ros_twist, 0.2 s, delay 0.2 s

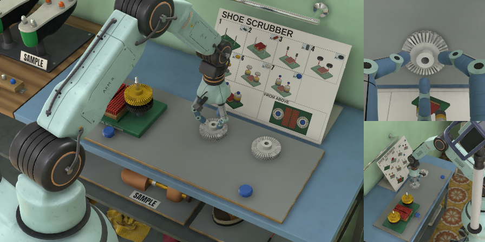R 540 23 66, 0 1 -100, 32 95 1, 45, tips 0 -31 146, 26 15 147, -26 16 146. Base. Camera -464 -836 1274, 52 52 -68, 68 -73 -4

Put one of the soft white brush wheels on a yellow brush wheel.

twist: {linear: {x: -0.001, y: 0.002, z: -0.033}, angular: {x: 0.00, y: 0.00, z: 0.00}}
gripper: {position: 0.032}
thumb: {thumb_x: 0.000, thumb_y: 0.013, thumb_z: 0.000}
index: {index_x: -0.012, index_y: -0.009, index_z: 0.000}
middle: {middle_x: 0.007, middle_y: -0.006, middle_z: 0.000}
cmd_vel: {linear: {x: 0.000, y: 0.000}, angular: {z: 0.00}}
